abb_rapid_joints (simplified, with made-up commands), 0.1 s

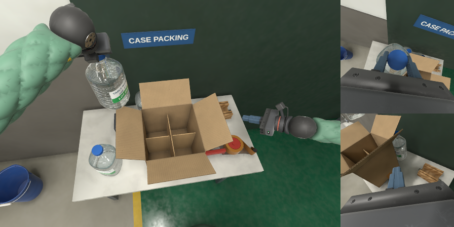R joints 118 75 -123 137 -125 23 40, 651 -216 337, 62 63 -47, 71 -70 0, 0. L joints 140 50 -122 97 -83 66 41, 865 345 610, 58 -2 -81, -3 -100 0, 47. Torso joints 626. Camera 344 235 1014, 51 -15 -85, -24 -97 3
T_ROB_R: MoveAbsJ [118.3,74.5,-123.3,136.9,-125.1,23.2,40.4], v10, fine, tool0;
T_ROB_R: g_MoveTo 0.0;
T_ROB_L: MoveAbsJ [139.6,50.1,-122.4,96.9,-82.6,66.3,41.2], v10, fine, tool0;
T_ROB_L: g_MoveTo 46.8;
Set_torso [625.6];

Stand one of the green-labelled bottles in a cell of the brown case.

T_ROB_R: MoveAbsJ [118.2,74.5,-123.3,136.9,-125.2,23.2,40.4], v20, fine, tool0;
T_ROB_L: MoveAbsJ [141.7,46.9,-122.8,101.3,-85.5,69.7,55.4], v400, fine, tool0;
T_ROB_L: g_MoveTo 36.9;
